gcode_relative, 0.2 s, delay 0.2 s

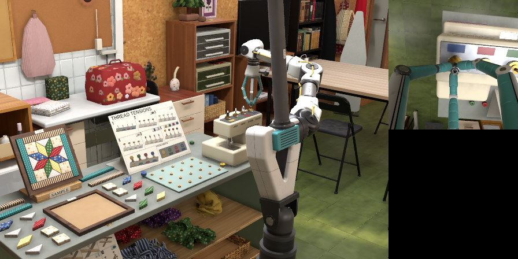R 595 -571 1038, 0 0 -100, 41 91 0, 10, tips 0 -9 199, 11 7 199, -10 6 199. Base. Camera -893 1388 1717, 66 -68 -32, -71 -70 1

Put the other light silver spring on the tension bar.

G91 G1 X0.1 Y-0.1 Z-4.7 A0.0 B0.0 C0.0 S0.0
